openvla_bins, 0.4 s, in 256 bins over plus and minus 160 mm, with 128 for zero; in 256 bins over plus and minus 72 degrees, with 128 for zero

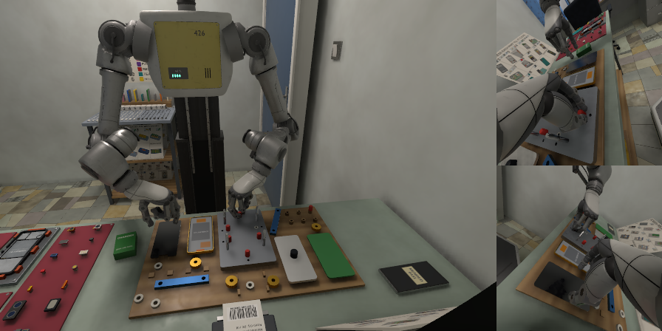R -249 161 713, 2 89 45, 100 -5 7, 33, tips 13 16 134, 16 85 136, 6 47 80, -11 43 71. L -28 154 812, -6 91 41, 78 -22 59, 6, tips 17 -39 134, 26 -59 135, 7 -62 135, -11 -47 60. Base. Camera 544, 1 -89 -45

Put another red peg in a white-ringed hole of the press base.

128 128 128 128 128 128 81 128 128 128 128 128 128 128 128 128 128 128 128 128 128 128 128 128 128 23 128 132 129 128 125 129 128 125 129 128 128 128 128 128 128
